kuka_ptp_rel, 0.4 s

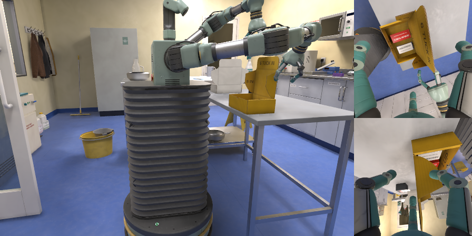R joints 99 36 -87 71 -86 96 46, 591 -138 999, -1 57 -82, -78 51 37, 80, tips 0 -48 147, 41 24 146, -41 24 146. L joints 127 7 -96 70 -107 121 36, 519 0 1148, 18 3 -98, 95 25 18, 142, tips 0 95 138, 83 -48 138, -83 -48 138. Torso joints 267. Base. Camera -112 -1155 1071, 14 96 -25, 99 -15 -1

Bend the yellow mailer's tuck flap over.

R: PTP_REL {A1 0.02, A2 0.01, A3 0.00, A4 -0.04, A5 0.01, A6 0.04, A7 -0.06}
R: GRIP(79.8)
L: PTP_REL {A1 -6.65, A2 2.71, A3 1.37, A4 6.85, A5 -3.43, A6 -5.91, A7 -1.49}
